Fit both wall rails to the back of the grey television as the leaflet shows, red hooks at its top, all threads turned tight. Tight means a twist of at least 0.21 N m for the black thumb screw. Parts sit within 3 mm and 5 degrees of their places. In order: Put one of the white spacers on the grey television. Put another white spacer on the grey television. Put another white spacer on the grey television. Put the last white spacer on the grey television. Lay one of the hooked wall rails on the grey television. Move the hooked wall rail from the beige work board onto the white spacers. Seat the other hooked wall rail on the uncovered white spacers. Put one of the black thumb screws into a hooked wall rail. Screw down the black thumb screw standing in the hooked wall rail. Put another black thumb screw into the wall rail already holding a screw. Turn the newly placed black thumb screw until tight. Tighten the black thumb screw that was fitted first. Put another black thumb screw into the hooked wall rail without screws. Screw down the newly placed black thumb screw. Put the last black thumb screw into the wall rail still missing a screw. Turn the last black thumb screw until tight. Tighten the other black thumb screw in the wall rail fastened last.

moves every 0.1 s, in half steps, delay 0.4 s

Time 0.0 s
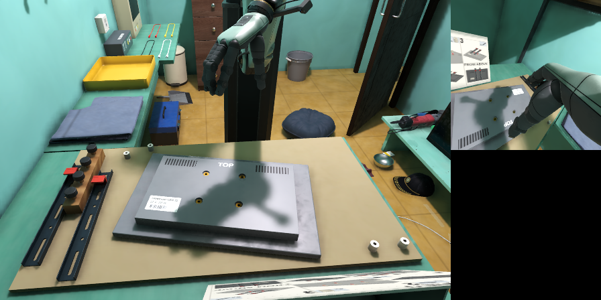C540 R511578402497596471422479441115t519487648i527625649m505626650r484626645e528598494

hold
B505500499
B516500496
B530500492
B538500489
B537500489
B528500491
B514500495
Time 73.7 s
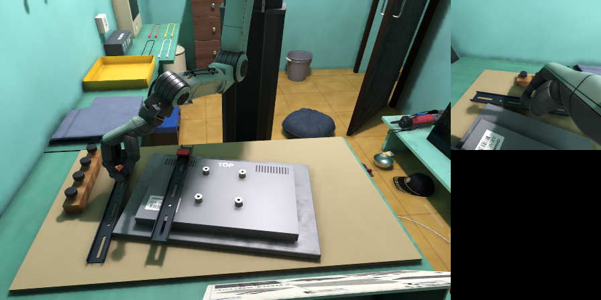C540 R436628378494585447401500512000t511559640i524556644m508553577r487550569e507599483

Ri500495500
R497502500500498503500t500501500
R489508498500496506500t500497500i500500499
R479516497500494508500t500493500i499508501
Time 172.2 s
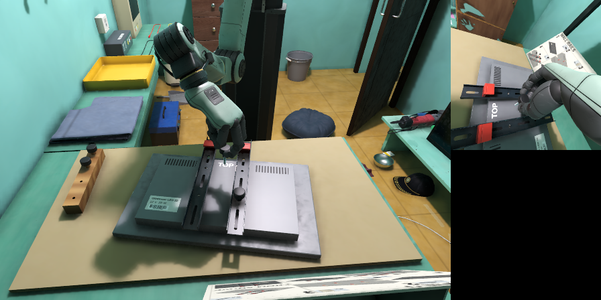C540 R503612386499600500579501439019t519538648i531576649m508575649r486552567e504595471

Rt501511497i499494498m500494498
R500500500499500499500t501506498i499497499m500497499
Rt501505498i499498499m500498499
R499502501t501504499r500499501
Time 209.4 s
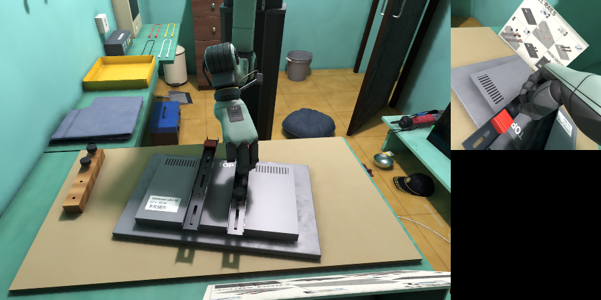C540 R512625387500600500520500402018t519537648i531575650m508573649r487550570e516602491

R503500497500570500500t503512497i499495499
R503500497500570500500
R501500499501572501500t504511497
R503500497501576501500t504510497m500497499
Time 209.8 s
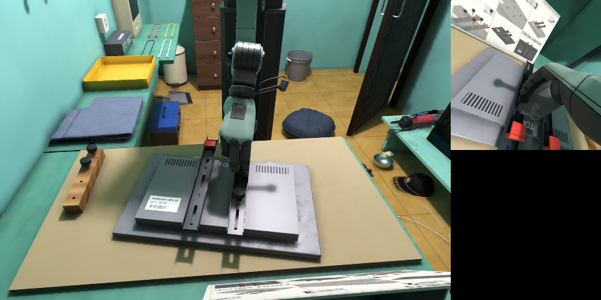C540 R512625387500600500469500405018t518537648i531575649m508574649r487552567e519603496

R503500497501582501500m500498499
R501500496501584501500t503508498i499496499
R500500497501552501500t501503500i499498500m500499500
R501498499500508500500t500500501i500501500m500500501
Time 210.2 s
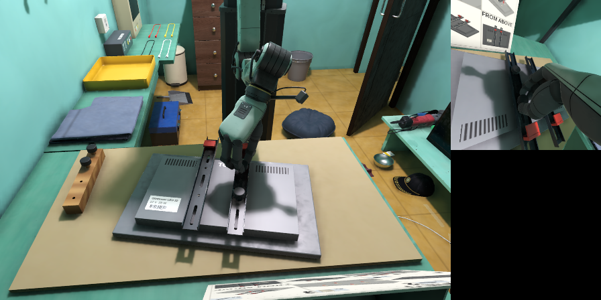C540 R513625387500600500424500435018t519537648i531575650m508574649r487552568e522602490

R500500500500464500500t500499500m500501500
R500502500500432500500i500501500
R500500500500420500500t500499499i500501500m500501499
R500500500500422500500t500498500i500503500m500502500
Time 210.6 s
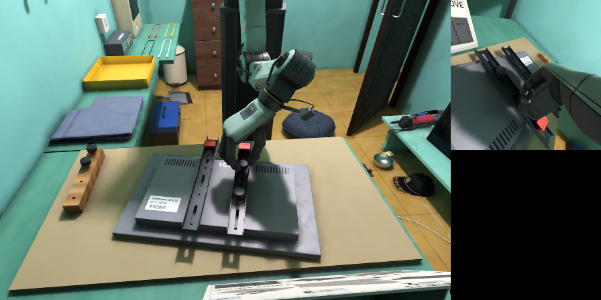C540 R513625386500600500403500474020t519536649i531575650m508574649r487552568e526598478

R500500500499426499500t500497500i500504500m500504500
R499500501499430499500m500503500
R499500501497432500500r500499503
R499500501499434499500r500498506
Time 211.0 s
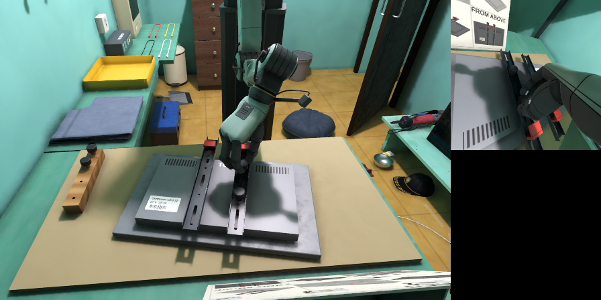C540 R513625386500600501427500431023t519534648i531577650m507576649r487552568e523601487

R499500501500434500500m501501501r500499506
R499500499500434500500r500499506
R499500499500434500500t501500500r500499506
R497500500500432500500r500498505
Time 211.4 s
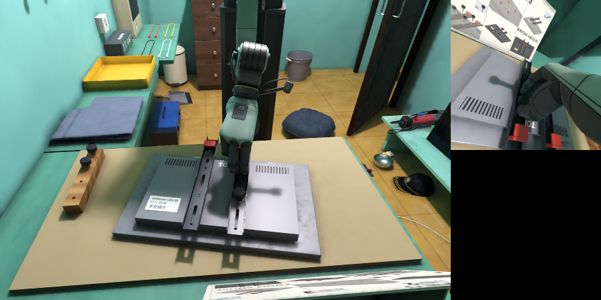C540 R513625387500600500473500404029t519532649i531580650m508579649r487551569e520603495

R499500501501428499500
R500500500501424499500i500499500m500499500
R499500499501420499500t500503500i500496500m500496500
R499500499501418499500t500505500i500495500m500494500
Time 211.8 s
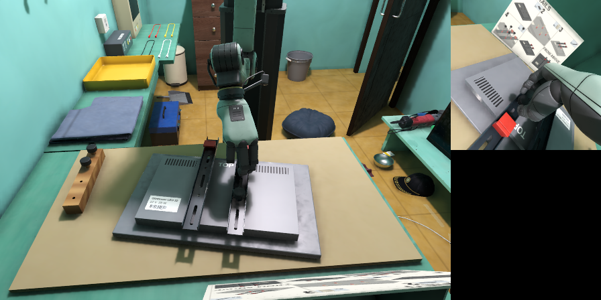C540 R512625386499600500524500403029t519532649i531580650m508581650r487549578e517602493

R499500499501424499500i500495500
R499500499501448499500t500499500i500499500m500499500
R500500500t500507498i499497499m499497498r500500499
R501500501501510501500t501514496i499493498m499494497r500500496
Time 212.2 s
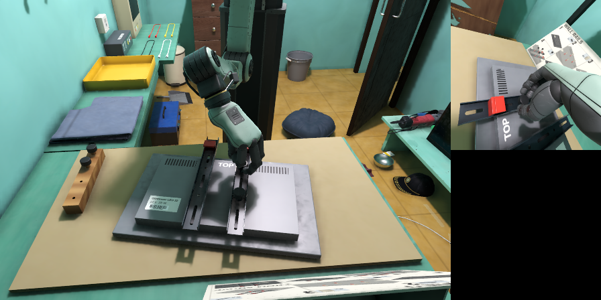C540 R512625386500600499574500433025t520534649i531578650m508578650r487548579e511599482

R501500501501534501500t501512497i499494498m500495498
R501500501501560501500t502513497i499493498m500495499r500500496
R501500501500580500500t503515496i499492498m500494498r500500497
R501500501500582500500t503516496r500500497
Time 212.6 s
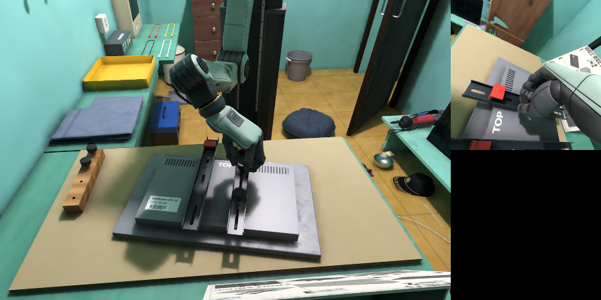C540 R512625386501600500591499458020t519536648i531576650m508574649r487548579e507596472

R501500501500578500500r500501497
R501500501499576501500t503514496i498493498m500495498r500501497
R501500501499572501500t503512497i498494498m500496498r500501497
R503500500499568501500t503510498i499495499m500497499r500501497
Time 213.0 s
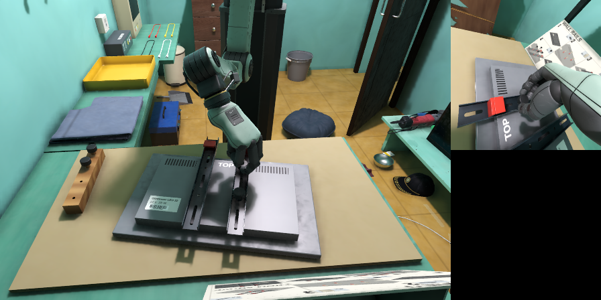C540 R512625386500600500560500420018t518537648i531574650m508573649r487548574e511599482

R503500500499568501500t503508498i499496499
R503500500500568500500m500497499r500501498
R503500500500566500500t503507498m500498499r499502499
R503500500501568501500
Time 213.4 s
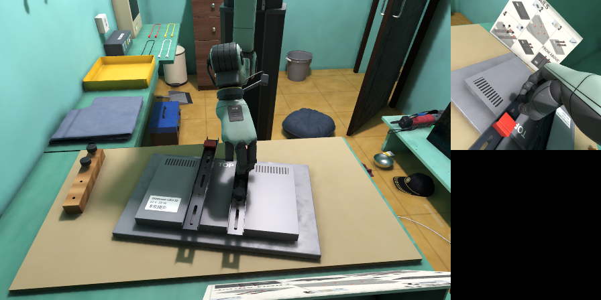C540 R512625387500600500509500400018t518537648i531575650m508574649r487550570e517602493

R503500500501570501500r500501500
R504500498499572501500t503509498i499495498m500497499
R503500497500576500500t504510498i499494498m500496499
R503500497501580501500t504511497
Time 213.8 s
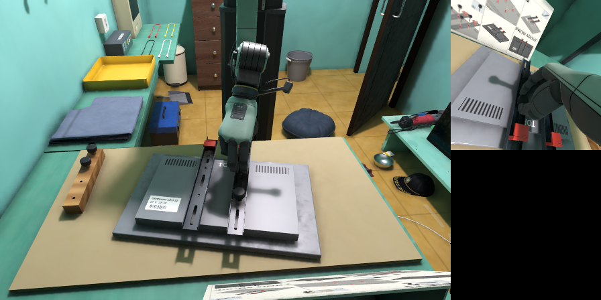C540 R512625387501600500459500409019t518536648i531575650m508574649r486552567e520603495

R503500497501584501500t504512497m500495498
R503500497501564501500
R503500497501530501500
R501498499t504511497m500496499
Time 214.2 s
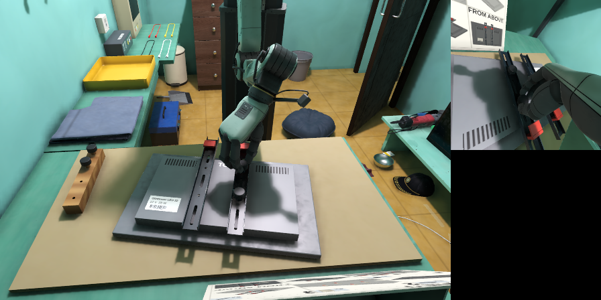C540 R512625387501600499417500445019t519536648i530575650m508574649r486552567e523601488

hold
hold
R501500499500494500500t501505499i500497499m500498499
R501500499500486500500t499500500i500499500m500500499
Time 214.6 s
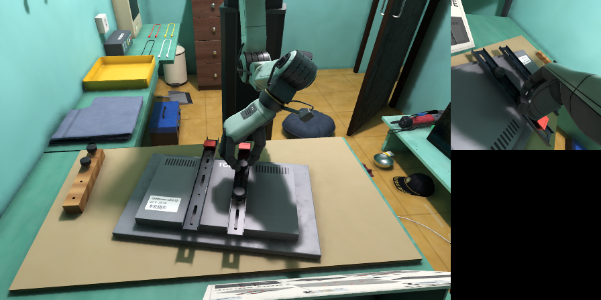C540 R513625387500600500402500479018t519537648i531575650m508574649r486552567e526598477

R500500497500464500500t500499500i500501500m500501500
R500500497501436499500t500499500m500501500
R500500500500422500500t500499500i500501500m500501500
R500500503499422499500t500499500i500502500m500501500
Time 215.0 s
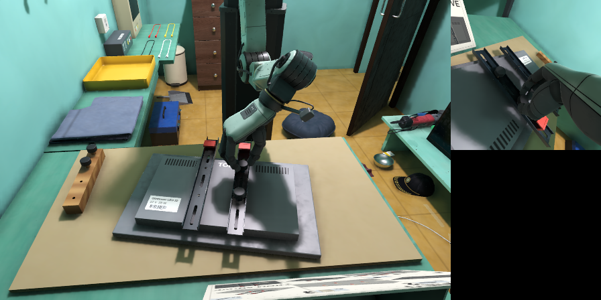C540 R513625387500600500403500476019t519536648i531576650m508574649r486552567e526598477

R500500503499426499500t500497500i500504500m500503500
R499500501499430499500m500503500
R500500500499432499500t500499500r500500501
R500500500499432499500m500502500r500498505
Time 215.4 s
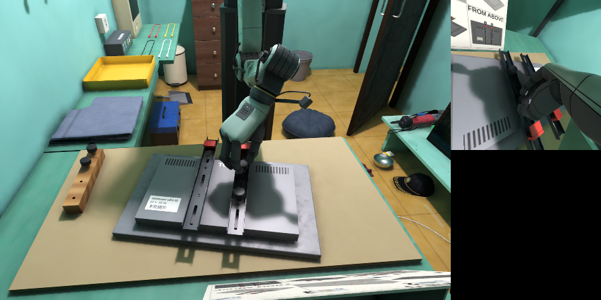C540 R513625386500600501425500433023t519534648i531576650m508576649r486552567e523601486

R499500501500434500500r500499506
R497502500500434500500t500499500r500499506
R499502499499432499500r500499506
R499500499499432499500r500498505
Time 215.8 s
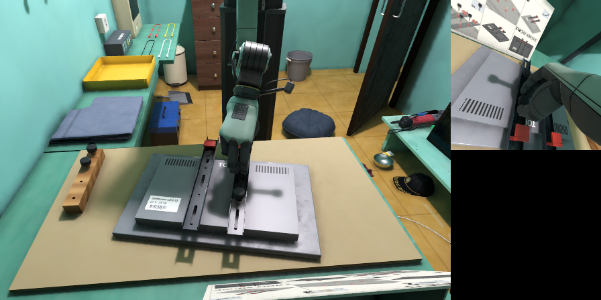C540 R513625386500600500470500404028t519532648i531580650m508579650r486552568e520603495

R499500501500430500500r500498504
R499500501501426499500r500499502
R499500499501422499500t501503500i500496500m500497500
R499500499503418500500t501505500i500495500m500496500
